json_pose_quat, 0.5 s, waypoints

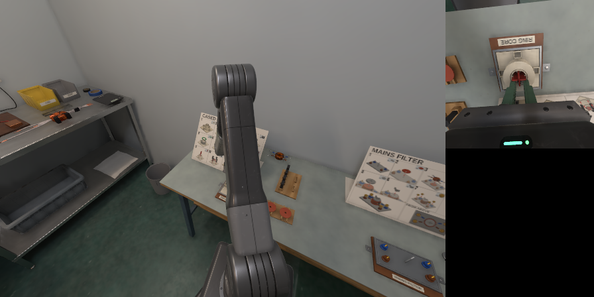R 501 160 74, 0 0 -100, 17 99 0, 16. Base. Camera -87 29 790, 73 24 -64, 32 -95 0
{"arm": {"position": [0.501, 0.160, 0.074], "rotation": [0.000, 0.084, 0.996, -0.002], "gripper": 0.016}, "base": [0.000, 0.000, 0.000]}

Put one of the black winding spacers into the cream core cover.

{"arm": {"position": [0.502, 0.158, 0.100], "gripper": 0.030}}
